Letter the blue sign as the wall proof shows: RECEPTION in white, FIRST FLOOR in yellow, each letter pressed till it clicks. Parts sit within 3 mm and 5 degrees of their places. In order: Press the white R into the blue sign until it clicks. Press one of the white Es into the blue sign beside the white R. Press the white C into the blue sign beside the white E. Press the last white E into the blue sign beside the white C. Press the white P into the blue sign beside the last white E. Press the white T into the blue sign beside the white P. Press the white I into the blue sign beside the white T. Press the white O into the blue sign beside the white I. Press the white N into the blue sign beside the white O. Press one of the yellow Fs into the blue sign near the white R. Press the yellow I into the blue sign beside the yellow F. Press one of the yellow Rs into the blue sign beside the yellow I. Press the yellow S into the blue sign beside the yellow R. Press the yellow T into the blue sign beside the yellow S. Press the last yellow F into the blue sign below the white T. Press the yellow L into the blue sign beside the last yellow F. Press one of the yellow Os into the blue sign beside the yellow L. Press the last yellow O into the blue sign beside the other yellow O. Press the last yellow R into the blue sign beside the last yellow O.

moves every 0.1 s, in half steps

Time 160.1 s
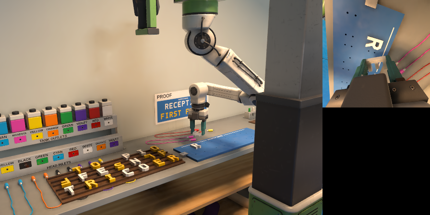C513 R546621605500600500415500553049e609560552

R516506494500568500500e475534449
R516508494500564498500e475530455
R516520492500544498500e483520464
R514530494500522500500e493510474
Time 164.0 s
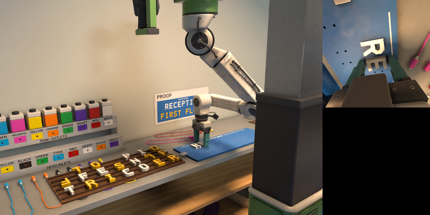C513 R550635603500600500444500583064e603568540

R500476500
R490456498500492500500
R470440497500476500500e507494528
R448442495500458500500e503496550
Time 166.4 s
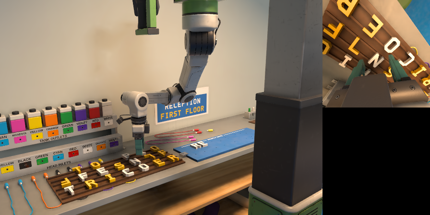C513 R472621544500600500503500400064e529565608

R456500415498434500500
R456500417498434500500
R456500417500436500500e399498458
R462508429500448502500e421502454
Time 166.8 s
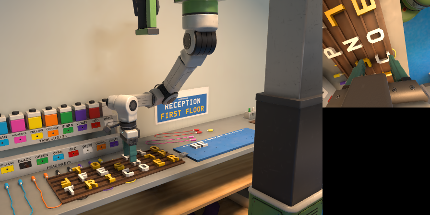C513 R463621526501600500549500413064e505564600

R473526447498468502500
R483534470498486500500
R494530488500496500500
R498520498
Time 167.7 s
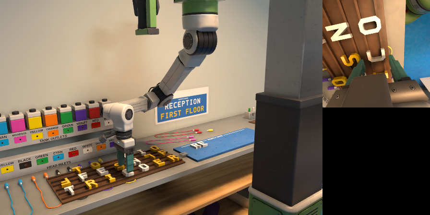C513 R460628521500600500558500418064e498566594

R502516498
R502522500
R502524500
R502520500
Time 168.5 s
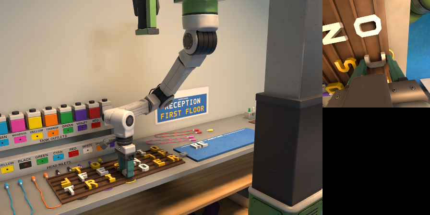C513 R460634521500600500558500419051e500567593

R500498500500500500460
R500498500500500500490
R500496500500500500490
R500482500500500500490
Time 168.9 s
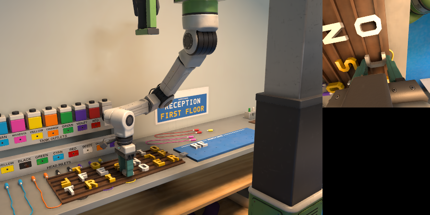C513 R460634521500600500558500418049e499567593

R502466504
R512448522e511486524
R523440543
R538454573
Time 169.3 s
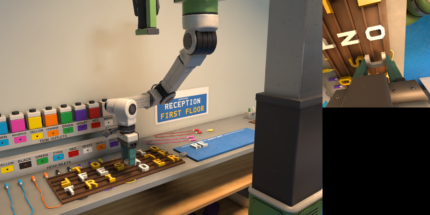C513 R463623527500600500558500418049e502564599

R550476597
R556490607
R558496609e606448574
R558500611500502500500
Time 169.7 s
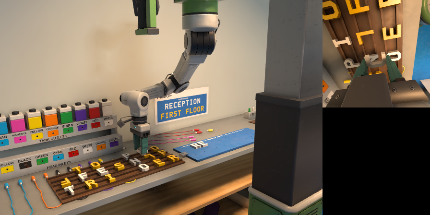C513 R475621551500600500558500418049e520553616

R558500611
R558500609
R560500607e607430532
R566500603e611430522
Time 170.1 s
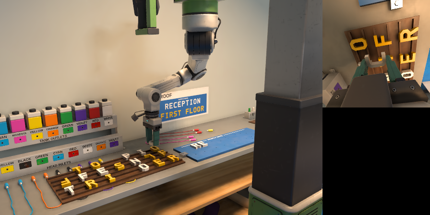C513 R488621574500600500557500418049e544538626

R576498596e610430510
R586498588e610428500
R596500580e608430488
R604500568500502498500
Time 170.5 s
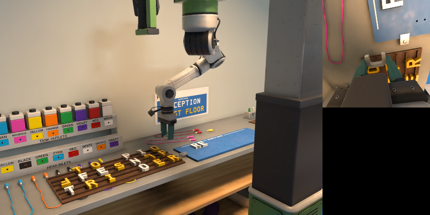C513 R508621593500600500557500418049e569523626

R609500556
R615498543
R619498535e621456433
R619500531e640492397
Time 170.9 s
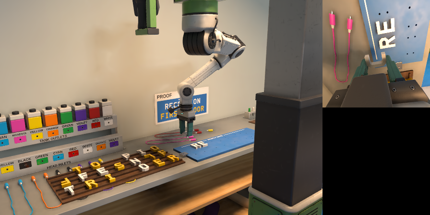C513 R533621602500600500556500417049e592510617

R619500531e629496385
R613502531e600496392
R601508528e580508396
R572524518e552526421
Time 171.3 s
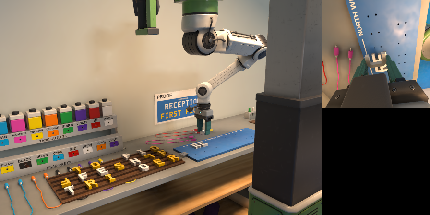C513 R556622609500600500556500417049e615510593

R544538511e529544443
R520538506e511544468
R506528502e500526492
R500516500
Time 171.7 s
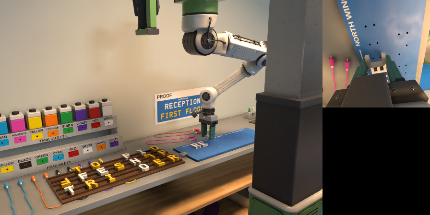C513 R560629610500600500557500418049e619518585

hold
hold
hold
R500510500
R500520500
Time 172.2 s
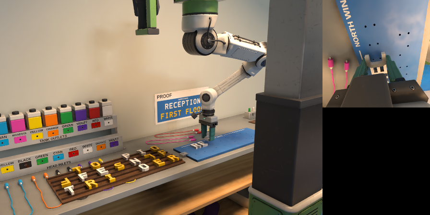C513 R560631610500600500557500418049e618519586

R500520498
R500514498
R500512500
R500512502
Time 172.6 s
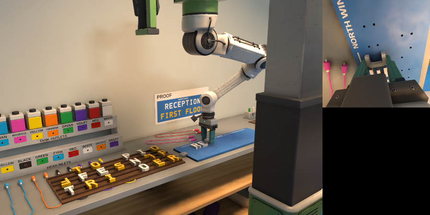C513 R560635610500600500556500417049e618521586

R500512500
R500514500
R500516500e500522488
R500524500e502532480
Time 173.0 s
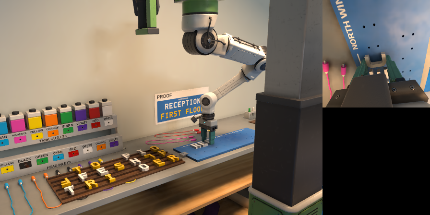C513 R560636610501600500556500417049e617523585

R500526500e502534480
Re500530484
R500512500
R500500500
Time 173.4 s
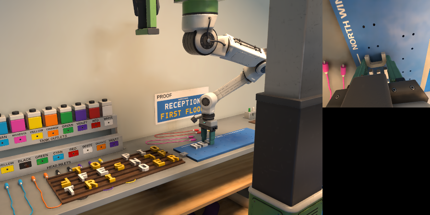C513 R560636610500600500556500417049e618526582

R500496500
hold
hold
R500496500500500500515
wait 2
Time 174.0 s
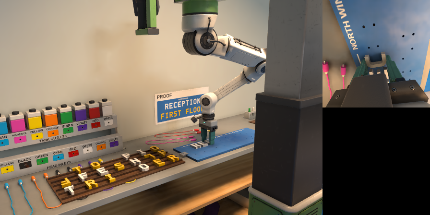C513 R560636610500600500556500417050e618526582

hold
hold
hold
R500490498
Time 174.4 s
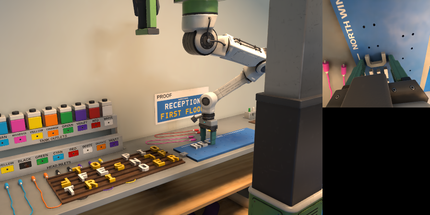C513 R560635610500600500556500417064e618525582

R500474498
R488456496e506478500
R468440493e504476506
R438442485e491492524
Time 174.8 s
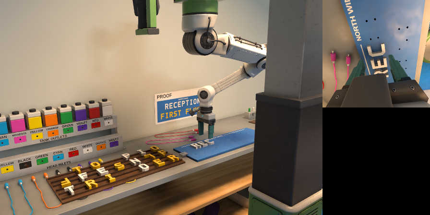C513 R555625608500600500556500417064e619521583

R407460474e469522545
R387480469e449548559
R379492469e433564565
R379498467e421572564
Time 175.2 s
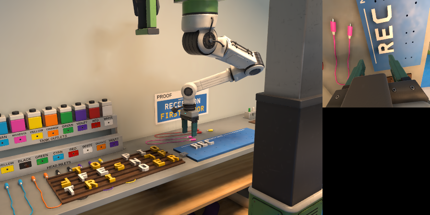C513 R531621602500600500556500417064e609529594

R381500465e411574560
R383500459e405572552
R387500449e399572542
R393500438e395572530
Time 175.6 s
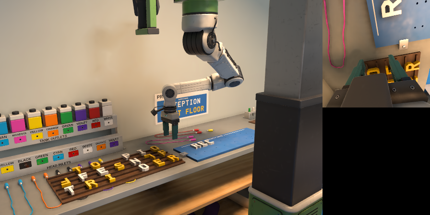C513 R506621592501600500556499417064e589545606

R400500428e392572518
R406500420500498500500e390570506
R408500416e388568496
R408500416e384566485
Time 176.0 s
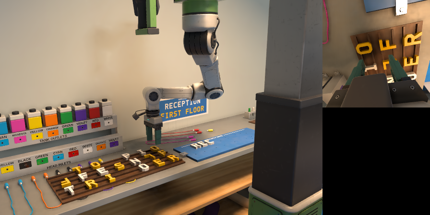C513 R485621574501600500557499418064e564561608

R410500414e383562475
R410498414e383556465
R408498416e385550455
R408500416e389544446
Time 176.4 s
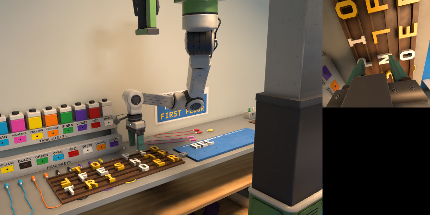C513 R465621556501600500557499418064e539573600

R408500414502498502500e391534440
R408500414e393524440
R408500416500500502500e395512442
R412500420e391490458
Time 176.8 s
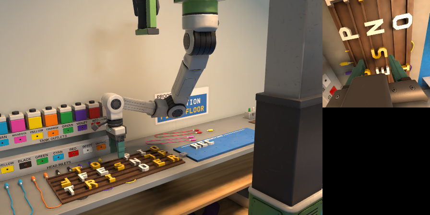C513 R446621537501600500557499418064e514578586

R418500426e386462485
R431508440e396450498
R447522457e426458500
R469532477e464480495
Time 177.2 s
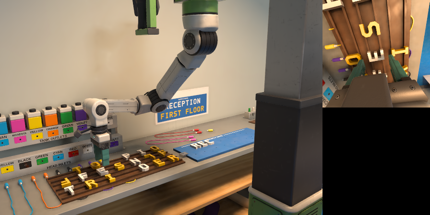C513 R434625525501600501557500418064e493570583

R486530492
R496520502
R498508504
hold
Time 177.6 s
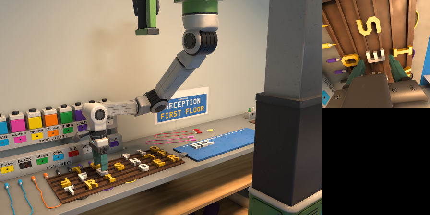C513 R433628525500600500557500418064e492570582

hold
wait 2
R500508500
R500516500
R502522500
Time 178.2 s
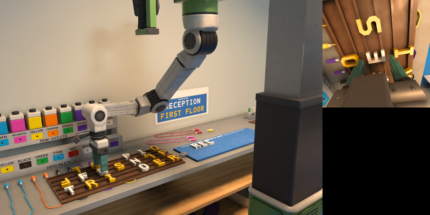C513 R432630525500600500557500418064e492570582

R502524500
R500520500
R500512500500498500460
R500506498500498500460
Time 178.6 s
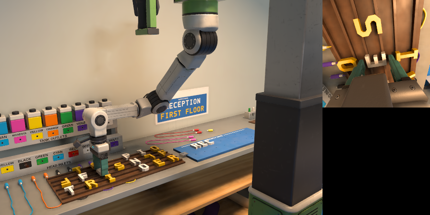C513 R433634525500600500558500418064e493571581

R500502500500500500460
R500498500
R500498500
R500498500500500502460
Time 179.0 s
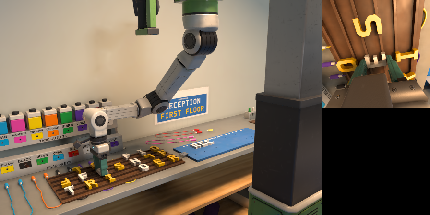C513 R433634525500600500558500418050e493571581

R500500500500500500460
R500500500500500500490
R500498500500500500490
R500484500500500500490
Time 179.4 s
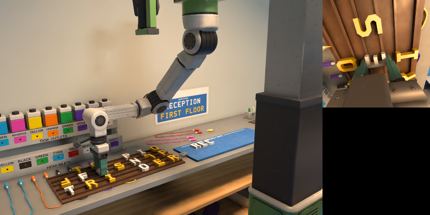C513 R433634525500600500558500418049e493571582

R504466502
R516446516e503482532
R535438533e513474554
R561454557e546482567
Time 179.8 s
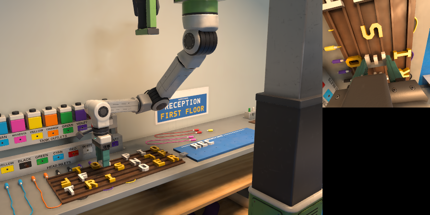C513 R436624528499600500558500418049e494568588

R580474572e580494568
R590488582
R592498584
R592502584500502498500
